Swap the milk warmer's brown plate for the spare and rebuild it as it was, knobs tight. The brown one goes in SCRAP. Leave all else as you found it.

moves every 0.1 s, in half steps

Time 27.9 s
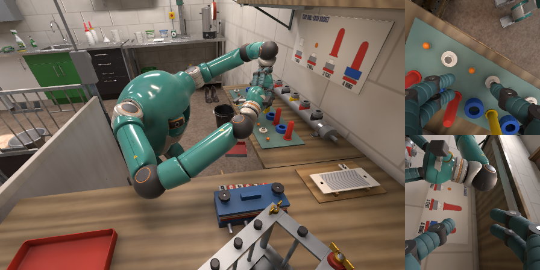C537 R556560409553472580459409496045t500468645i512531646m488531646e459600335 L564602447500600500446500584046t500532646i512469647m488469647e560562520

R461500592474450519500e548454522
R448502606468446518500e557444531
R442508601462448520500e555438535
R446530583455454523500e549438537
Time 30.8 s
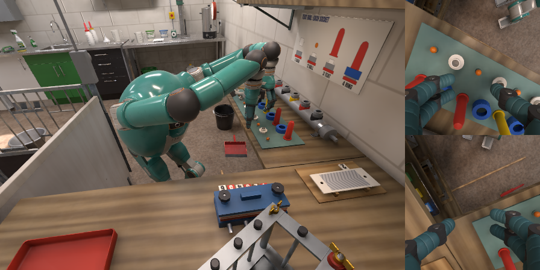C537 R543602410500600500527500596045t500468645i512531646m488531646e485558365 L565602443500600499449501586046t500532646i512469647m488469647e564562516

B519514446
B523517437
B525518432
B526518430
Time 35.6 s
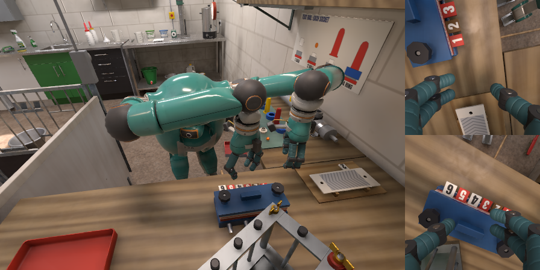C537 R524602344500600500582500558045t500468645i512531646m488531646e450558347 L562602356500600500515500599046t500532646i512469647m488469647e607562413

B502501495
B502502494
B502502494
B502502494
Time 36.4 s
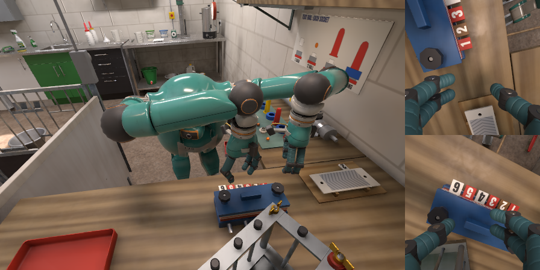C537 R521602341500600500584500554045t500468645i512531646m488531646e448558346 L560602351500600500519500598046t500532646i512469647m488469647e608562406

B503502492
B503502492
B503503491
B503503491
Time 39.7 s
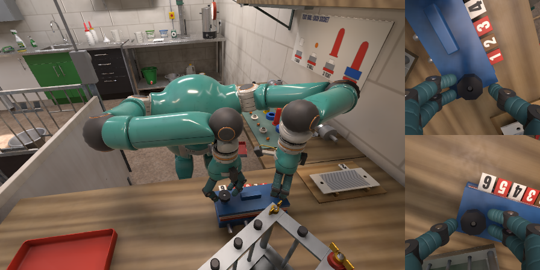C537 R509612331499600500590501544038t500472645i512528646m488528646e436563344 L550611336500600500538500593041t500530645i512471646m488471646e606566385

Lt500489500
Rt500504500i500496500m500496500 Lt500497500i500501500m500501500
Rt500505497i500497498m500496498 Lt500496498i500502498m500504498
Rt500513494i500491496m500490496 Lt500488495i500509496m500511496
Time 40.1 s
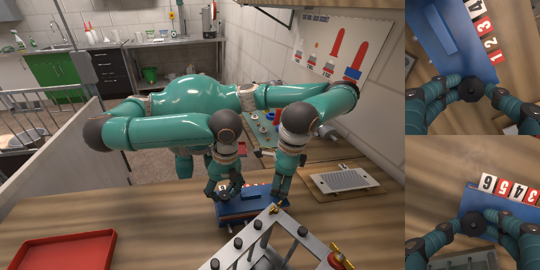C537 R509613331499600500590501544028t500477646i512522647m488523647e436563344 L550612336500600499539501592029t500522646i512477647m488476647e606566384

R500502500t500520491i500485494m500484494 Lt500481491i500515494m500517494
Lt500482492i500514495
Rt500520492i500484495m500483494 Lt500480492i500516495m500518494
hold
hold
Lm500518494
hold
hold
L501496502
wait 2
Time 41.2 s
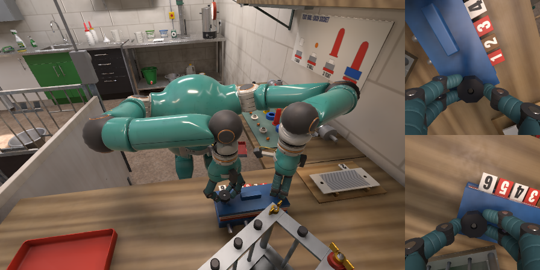C537 R509613331499600500590501544025t500479645i512521646m488522646e436563344 L550612336500600499539501592025t500520645i512479646m488477646e606566385

R500498500498462501500 L500496500500462500500
R500498500498424501500 L500496500500422500500e496488501
R502498499500400500500 L498496501500400500500
R502498499499388498500 L498496501499388498500
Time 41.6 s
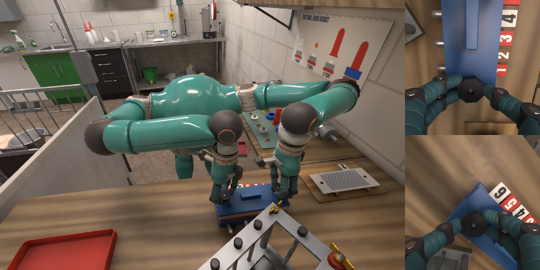C537 R509613331499600500551501586025t500479645i512521646m488522646e437565343 L549612336500600499482501598025t500521645i512479646m488477646e606565385

R502498499497382500500 L500496500500382497500e497486502
R503498500497380500500 L500496500502380499500
R503498500497382500500 L500496500500382500500
R501498502497382500500 L500496500500382500500e496482505
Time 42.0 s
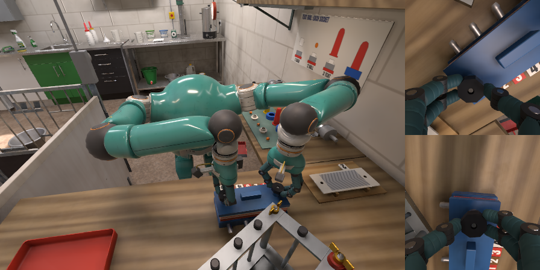C537 R509613330500600499476501597025t500479645i512521646m488522646e437568342 L549612336501600500418500557025t500521645i512479646m488477646e605563385

R502498503497380500500 L500496500500380500500
R502498503497382500500 L500496500500382497500
R502498503497380500500 L500496500500380497500
R501498504497380500500 L500496500500380500500e496484505
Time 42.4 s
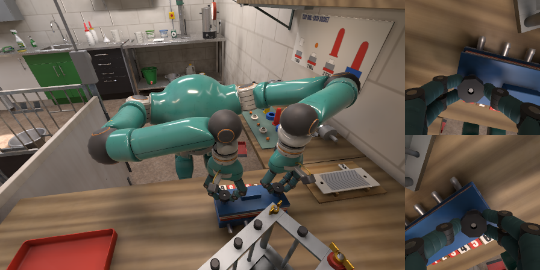C537 R510613331501600499405501531025t500479645i512521646m488522646e437571341 L549612335501600501408501461025t500521645i512480646m488477646e604560385

R501498504499382498500e499504498 L501496502500382500500
R501498504500382500500e497486502 L501496502500382500500e498490504
R501500504497382500500 L501496502500382500500
R499498506499382498500 L501496502500382500500e496486505
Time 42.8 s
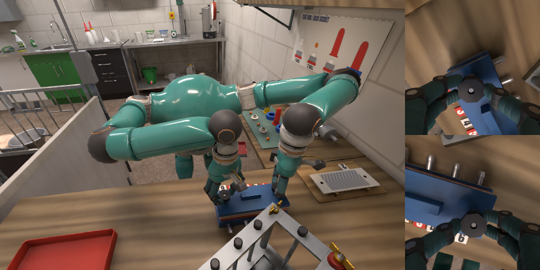C537 R510613331501600500416501446025t500479645i512521646m488522646e437571342 L550612335499600500473500404025t500521645i512480646m488478646e604558387

R498498504499380498500 L501496502502380499500
R498498504499380498500e497488502 L501496502502382499500e497490502
R498498504500382500500 L501496502500382497500
R497498502500382500500 L501496502500382497500e495482506
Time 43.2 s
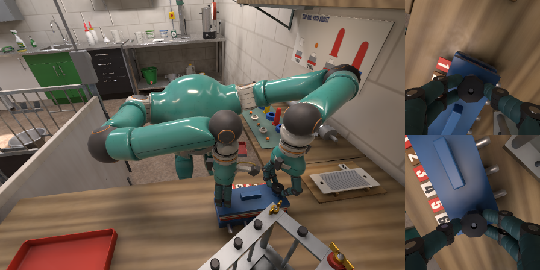C537 R510613331500600501489501401025t500479645i512521646m488522646e437570342 L550612335500600500558500418025t500521645i512480646m488478647e604555388

R497498502499382498500e497504500 L501496502500382500500
R497498502499384498500e500486503 L501496502500382500500
R496498501498394501500 L500496503500392500500
R496498501498408501500t500515494i500488496m500487496e498496501 L500496503500410500500t500485495i500511497m500514496
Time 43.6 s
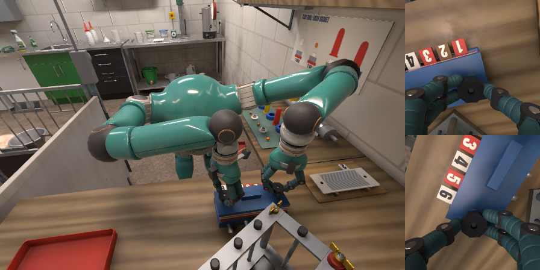C537 R509613331500600501559501420025t500479645i512521646m488522646e437570342 L550612336499600500598501479025t500521645i512480646m488477647e603552389

R497498500500442500500t500505498i500496499m500496499 L500496500500444500500t500495498i500504499m500505499
R498498501500482500500t500499500i500501500m500501500 L500496500500482500500t500501500i500499500m500499500
R498500501500532500500t500498500i500502500m500502500 L500498500500532500500t500502500i500498500m500498500
R498500501503574500500t500497500i500503500m500503500 L500498500500574500500t500503500i500497500m500497500
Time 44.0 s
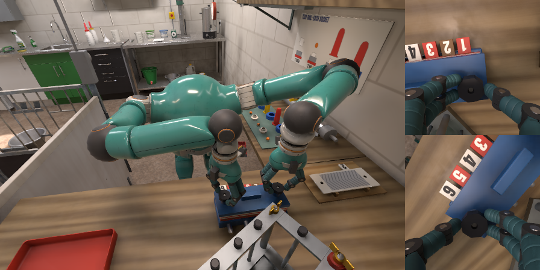C537 R509613332500600501565501424030t500477645i512524647m488525647e437569342 L550611336499600500599501485030t500523645i512477647m488475647e603551390

R500500500503602500500t500496500i500504500m500503500 L499500498500600500500t500504500i500496500m500496500
R500500500501614502500t500494501i500505500m500505500 L499502498500612500500t500506500i500495500m500496500e501508494
R502500499500616500500t500495500m500503500 L499500498500616500500t500505500
R503498500502618499500i500502500 L499500498500618500500i500497500
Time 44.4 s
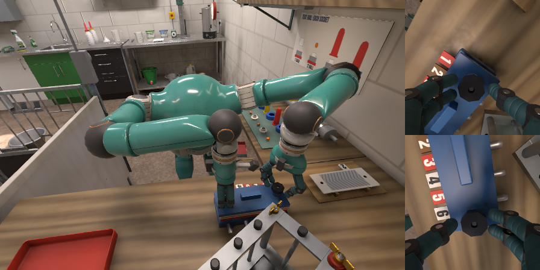C537 R509613332501600501487501401040t500471645i512529647m488529647e436567342 L550611335500600500555500417040t500529645i512472647m488471647e603554388

R503500500503618500500t500498500 L499502498500618500500
R502500499503618500500e497478507 L497500500501620502500e501510494
R502500499500618500500 L498500501501620502500
R500500500500620500500 L498498501498618501500
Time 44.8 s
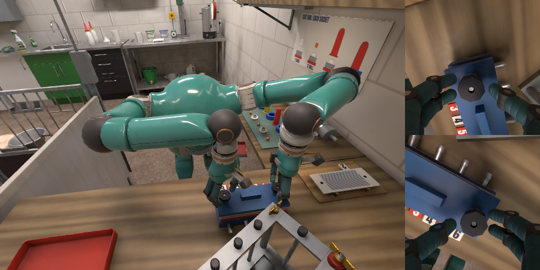C537 R510613331501600500414501448041t500470645i512529647m488529647e436563343 L549611335500600501469501405042t500530645i512471647m488471647e604557387

R502500499503620500500 L498500501498618501500e500506497
R500500497503618500500 L498500501500618500500
R500498497500618500500 L498500501500620500500
R499500498500618500500 L498500501500618500500
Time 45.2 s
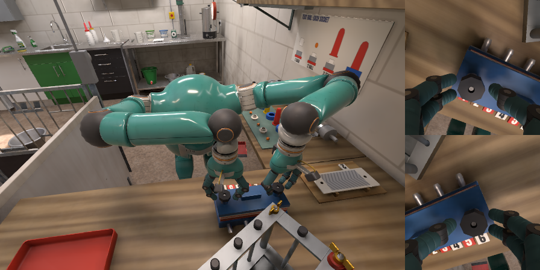C537 R510613331501600499406501534041t500470645i512529647m488529647e436560345 L549611335501600500407501464042t500530645i512471647m488471647e604559386

R499500498503618500500e501476509 L500500503500618503500e504512499
R499500498503618500500 L501500502501618502500
R499500498501618502500 L501500502500618500500e502506499
R500500500502620499500 L501500502498620501500
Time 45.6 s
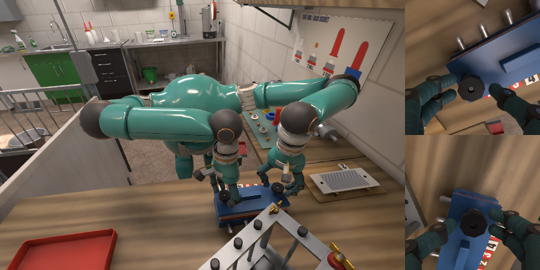C537 R510613330500600499468501595041t500470645i512529647m488529647e436555347 L549611336501600500414501550042t500530645i512471647m488471647e605561385

R498500501502618499500 L501500502498618501500
R497500500501618502500 L501500502500618500500
R498500501501618502500 L501500502500618500500e500508497
R498500501502616499500 L503500500501616502500
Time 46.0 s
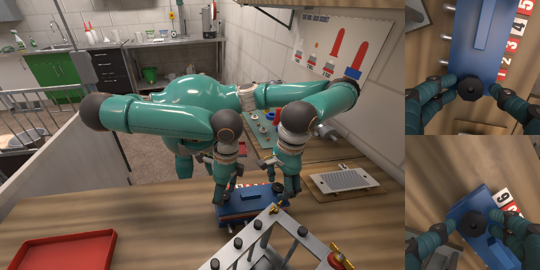C537 R509613331499600499553502585041t500470645i512529647m488529647e437551349 L550611336500600499484501599042t500530645i512471647m488471647e606564385

R498498501502608499500e505474514 L503500500501608502500
R498500501503592500500t500504500i500495500m500496500 L502500499500592500500t500496500i500505500m500505500
R501500502501558502500t500512500i500488500m500488500 L500500500500558500500t500488500i500512500m500513500
R500500500500526500500t500512500i500488500m500488500 L500500500500526500500t500488500i500512500m500513500
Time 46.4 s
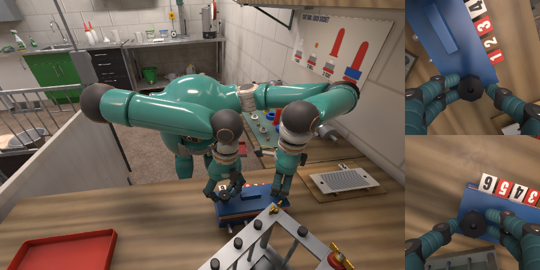C537 R509613331498600500590502543029t500476646i512522647m488523647e438546351 L550611336500600499540501592029t500523646i512477647m488478648e606566384

Rt500503500i500498500m500499500 Lt500497500i500501499m500502499
Rt500505497i500497498m500497498 Lt500497498i500504498m500504498
Rt500513494i500491495m500490495 Lt500488494i500511495m500510495
Rt500520491i500485494m500483494 Lt500481492i500517494m500516494
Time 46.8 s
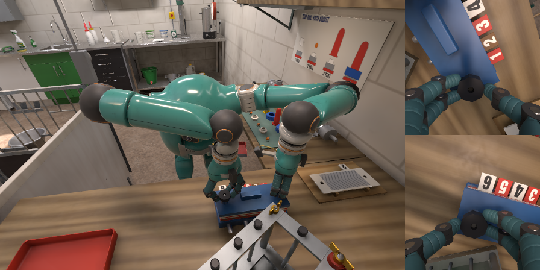C537 R509613331499600500591501542026t500478645i512521646m488522646e438546351 L550611336500600499541500591026t500522645i512477646m488479646e606566384

R500498500500494500500t500517493i500487495m500486495 L498500501500494500500t500484493i500515495m500514495
R502498499500462500500t500516495i500488497m500487496 L498498501500462500500t500485495e500492503
R502498499499426498500t500514496i500490498m500488497 L498498501500426500500t500487496i500513497m500512497
R502498499497400500500t500512496i500491498m500489497 L498498501500402500500t500488496i500512497m500511497
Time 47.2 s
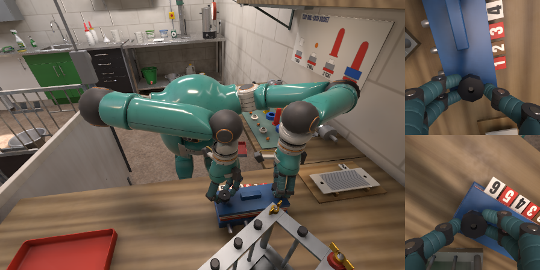C537 R509613331499600500569501572026t500478645i512520646m488522646e437548350 L550611336500600499504501600026t500522645i512478646m488479646e606565385

R502498499497386500500i500492497m500490497 L497498500500388500500t500489496i500511497m500510497e498486504
R503498500497382500500t500511496i500492497m500490497 L497498500500384500500
R503498500499380498500m500491497 L497498500502380499500t500490497i500510497m500509497
R503498500500380500500i500493498e499518491 L497498500502380499500e497488502
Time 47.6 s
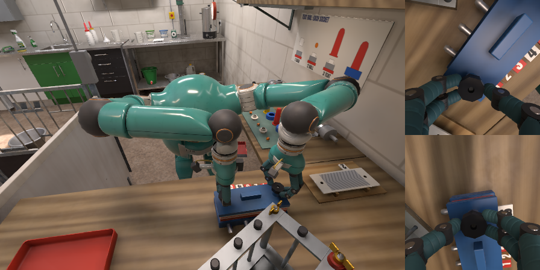C537 R509613330500600499488501599026t500477645i512520646m488522646e436554347 L549611336500600500426500567026t500522645i512478646m488479647e605563385

R504498502498382501500t500511497m500492498 L499500498499382498500
R504498502497382500500 L499498498499382498500t500490497e495484504
R502498503499382498500t500510497 L499498498500382500500i500509498m500508498
R502498503499380498500i500494498 L499500498500382500500
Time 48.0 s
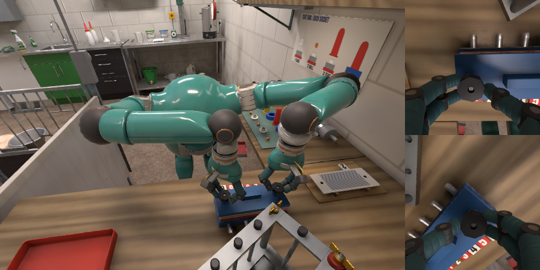C537 R510613330501600499422501563026t500477645i512520646m488522646e436558345 L549611336500600500400500496026t500522645i512478647m488479647e604560386

R502498506497380500500 L500498497500382500500t500491497e498488504
R502498506497380500500 L502498499502382499500
R501498504500382500500e502512496 L502500499502382499500
R499498506500382500500 L502500499500380497500
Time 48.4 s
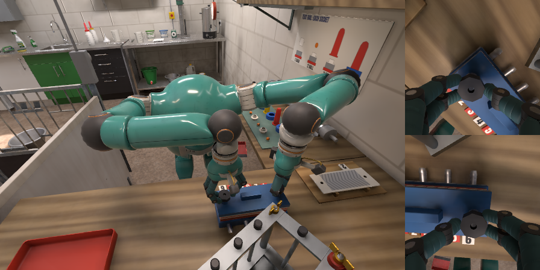C537 R510613331501600500405501467026t500477645i512521646m488522646e436562344 L549611335500600501449501414026t500522645i512478647m488479647e604558386

R499498506499380498500 L502500499499382498500e497484507
R496498505500380500500 L503500500499382498500
R496498505498380501500 L503498500500380500500
R496498505498382501500 L503500500502380499500
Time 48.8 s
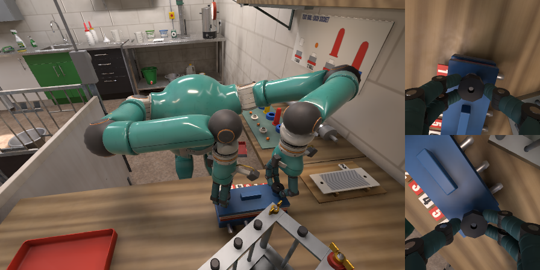C537 R510613331501600501466501406027t500477645i512521646m488522646e436566343 L550611335499600500535501407026t500522645i512478647m488479647e603555387

R495498504499380498500 L504500502502382499500e497486507
R494498502500382500500 L502498503500384500500
R496498501498384501500e502506499 L502500503499384498500
R496498501498392501500 L502500503502392499500
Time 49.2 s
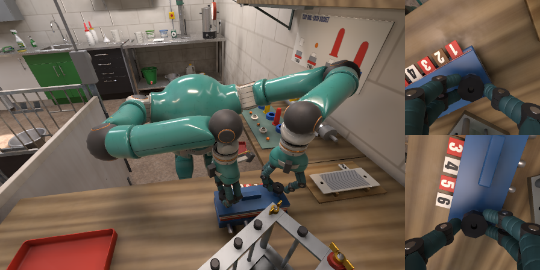C537 R510613331500600501551501414027t500478645i512521646m488522647e437569342 L550611335499600500594500467026t500522645i512478647m488479647e603552389

R494500499498408501500t500507497i500494498m500493498 L500500503502408499500t500493498i500507498m500506498
R496500498500442500500t500502499i500498499m500498499 L500500503500442500500t500498499i500502499m500502499
R497498500t500499500i500501500m500501500 Lt500501500i500499500m500499500
R497498500500512500500t500498500i500502500m500502500 L501500502500510500500t500502500i500498500m500498500
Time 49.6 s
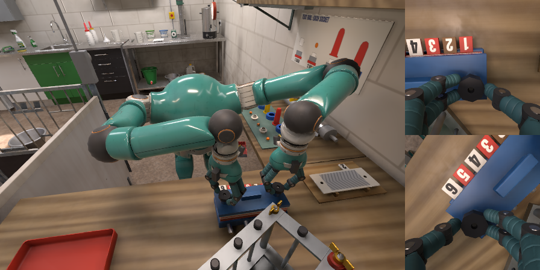C537 R509613331500600501576501435029t500477645i512523646m488524647e437570342 L550611335499600499600501500029t500523645i512476647m488478647e603551389

R497500500500538500500t500497500i500503500m500503500 L500500500500538500500t500503500i500497500m500497500
R500500500501574502500t500496500i500504500m500504500 L500500500500572500500t500504500i500496500m500496500e499504498
R501500502501604502500t500495500i500506500m500504500e500488503 L499500498500602500500t500505500i500495500m500493500
R501500502501616502500t500496500i500505500 L499498498500614500500t500504500m500493499
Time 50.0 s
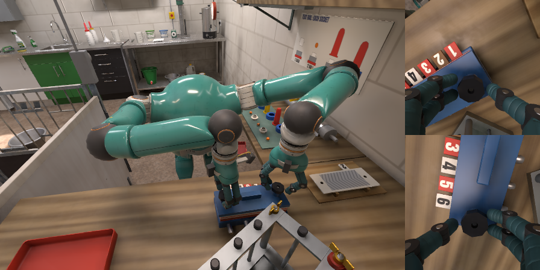C537 R509612332500600501526501403039t500472645i512528647m488528647e437569342 L550611335499600500583500444039t500528645i512472647m488472647e603552389

R503498500502618499500i500503500 L499498498500616500500m500497499
R503500500502620499500e494482505 L499502498500616500500
R500500500503618500500 L499500498500616500500t500501500i500500499m500501500
R502500499501618502500i500499500 L497500500500618503500e501510494
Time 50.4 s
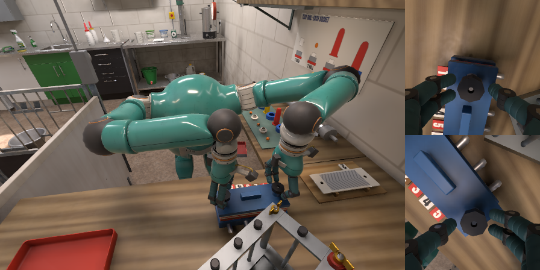C537 R509612331501600501450501413042t500470645i512530647m488529647e436565343 L550611335500600500521500402042t500530645i512470647m488470646e603556387

R502500499501618502500 L497500500501616502500
R502500499500620500500 L498500501500616500500
R500500497502620499500 L498502501498616501500e500506497
R502500499502618499500 L498500501498618501500
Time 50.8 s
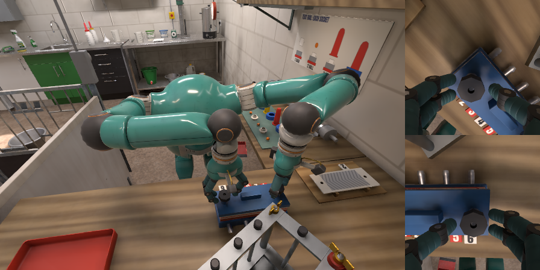C537 R510613331501600500400501496041t500470645i512529647m488529647e436562344 L549611335500600500430500429042t500530645i512471646m488471646e604558386

R500500500503618500500 L500498503500616500500
R499500498501618502500e501476509 L500500503500616500500
R499500498501618502500 L498500501501616502500
R499498498502618499500 L500500503501616502500
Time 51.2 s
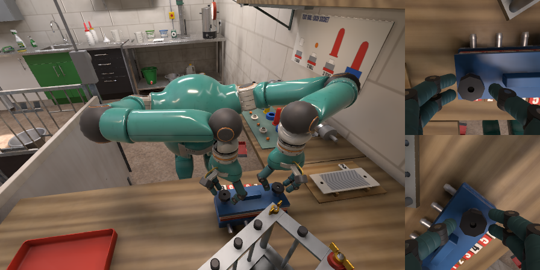C537 R510613331500600499433501575041t500470645i512529647m488529647e436557346 L549611336501600501400501508042t500530645i512471646m488471646e604560385

R499500498502618499500 L501500502498616501500e502508499
R499500498501620502500 L501500502498616501500
R498500501501618502500e507474513 L501500502500614500500
R498500501502618499500 L501500502500614500500
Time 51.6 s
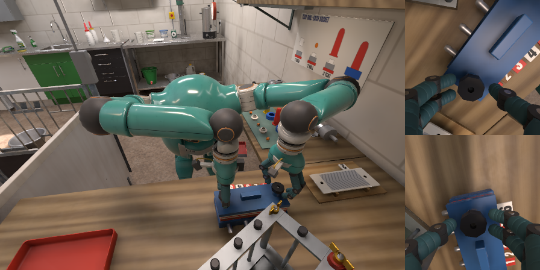C537 R509613331499600499516502599041t500470645i512529647m488529647e437553348 L549611336501600499442501581042t500530645i512471646m488471646e605563385

R498500501502618499500 L501500502501616502500e502506499
R498500501503618500500 L503500500501618502500
R500500500503614500500 L502500499500612500500
R500500500500588500500 L502502499500584500500
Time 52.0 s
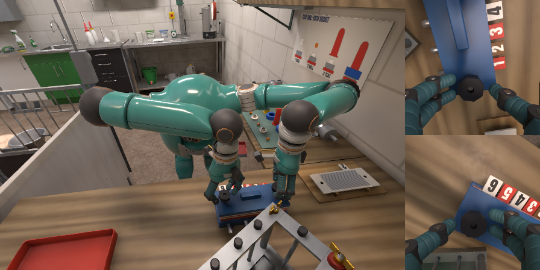C537 R509613331499600500585501553041t500470645i512529647m488529647e437548350 L550611336500600499521500598042t500530645i512471646m488471646e606565385

R500500500500558500500t500504500i500496500m500495500 L500500500500556500500t500497500i500503500m500504500
R498500501500530500500t500512500i500488500m500488500 L500500500500532500500t500489500i500511500m500511500
R500500500500514500500i500488500m500488500 L500500500500514500500t500489500m500511500
Rt500503500i500499500m500498500 L500500500500504500500t500489500i500511500m500511500
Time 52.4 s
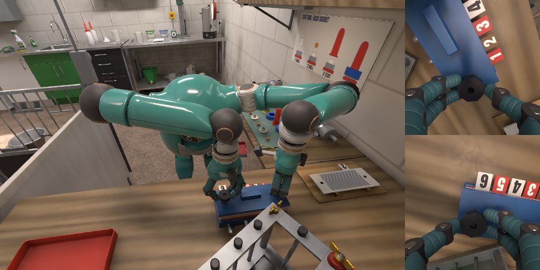C537 R509612331499600500594501534028t500477646i512522647m488522648e438546351 L550611336500600499541501591028t500523645i512478646m488477647e606566384

Rt500502498i500498498m500497498 Lt500500499i500499499m500501499
Rt500507497i500495498m500494497 Lt500496498i500502499m500504498
R500500500t500509496i500493497m500492497 Lt500492496i500505498m500508497
Ri500493498 Lt500493497i500505498m500507497
Rt500510497i500492498m500491498 Lt500492497i500507498m500509497
Lt500494498i500505499m500507498
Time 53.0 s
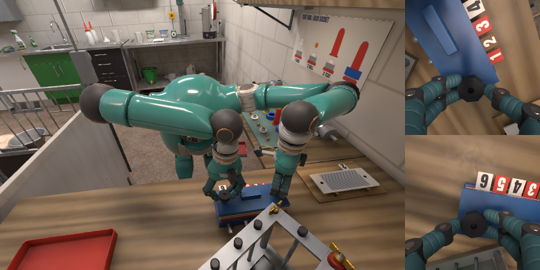C537 R509613331499600500594501534027t500478645i512522646m488522647e438547351 L550611336500600499541500591027t500522645i512478646m488477646e606566384

R500496500
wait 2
R500498500500462500500 L500500500500462500500e502490506
R499498498500422500500 L498500501500422500500
R499498498500400500500 L498500501500398500500
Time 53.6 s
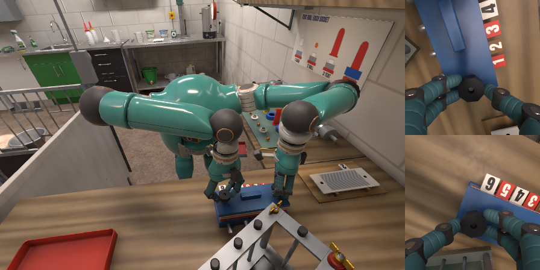C537 R509613331499600500581501559027t500478645i512522646m488522647e437548350 L550611336500600499513501599027t500522645i512478646m488477646e606565385

R502498499497390500500e497514492 L498500501500390500500
R502496499497382500500 L498500501502384499500e497486502
R502498499497380500500 L498500501502380499500
R502498499500380500500 L499500498500380500500t500492498i500506498m500508498
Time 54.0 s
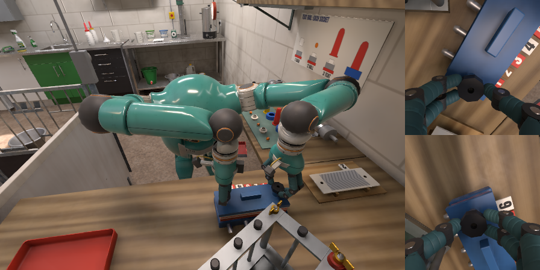C537 R509613330500600499508501600027t500478645i512522646m488522647e436552348 L549611336500600500434500575027t500522645i512478646m488477646e605563385

R501498502498382501500 L499500498500382500500t500491498m500509498e495484504
R501498502497382500500 L500500500502382499500t500492498m500508498
R501496502499380498500 L500500500500380497500t500494498i500504499m500507498
R501498502499380498500e500516493 L500500500499382498500t500493498i500505499
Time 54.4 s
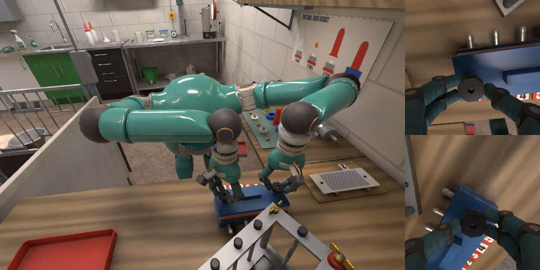C537 R510612330501600499428501569027t500478645i512522646m488521647e436558345 L549611336501600500400501496027t500522645i512479646m488477646e604560385

R501498502497380500500 L500500500500382500500t500492498m500508498
R500498503497382500500 L500500500500382500500t500493498i500504499m500507498
R500498503497382500500 L502500499502382499500t500492497i500505498m500508498e496484505
R500498503499382498500 L502500499502380499500t500491497i500506498
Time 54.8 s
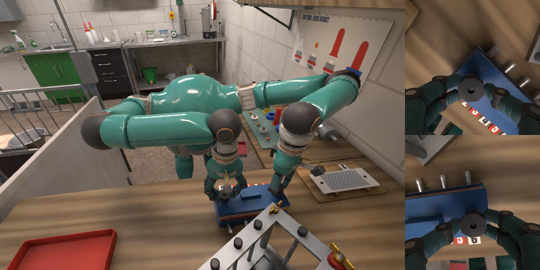C537 R510613331501600500401501487027t500478645i512522646m488521647e436562344 L549611335500600501440501420027t500522645i512479646m488477646e604558386

R498496504499382498500 L500500500499380498500t500492498i500505499
R498498504498380501500e502514496 L501500502499382498500t500493498i500504499m500507498
R498498504498380501500 L501500502500382500500
R498498504499380498500 L501500502502382499500e497484507
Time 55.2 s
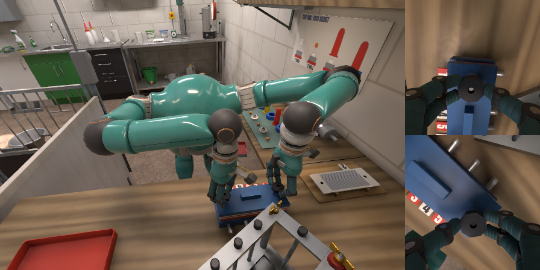C537 R510612331501600501448501414026t500478645i512522646m488521647e436566343 L550611335500600500525500403027t500522645i512479646m488477646e604555387

R497498502499382498500 L501500502502382499500
R497498502498382501500 L501500502500380500500
R497498502498384501500 L501500502500382500500
R496498501500394500500e502504499 L501500502502394499500e495484506
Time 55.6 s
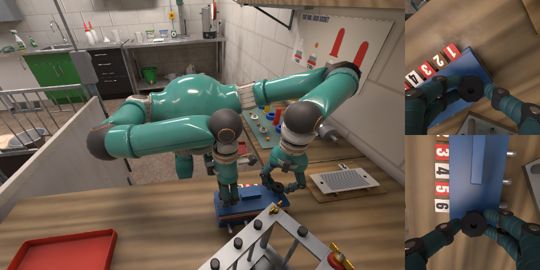C537 R509612331500600501533501406026t500478645i512522647m488521647e437569342 L550611335499600500591501458027t500522645i512478646m488477646e603553389

R496498501500408500500t500507498i500494498m500494498 L500500503502410499500t500495499i500503499m500505499
R496498501500442500500t500502499i500498499m500498499 L500500503500444500500t500498500i500501500m500502500
R497498500500480500500t500499500i500501500m500501500 L500500500500482500500t500501500i500499500m500499500
R498498501500530500500t500497500i500501500m500502500 L500500500500530500500t500502500i500498500m500498500
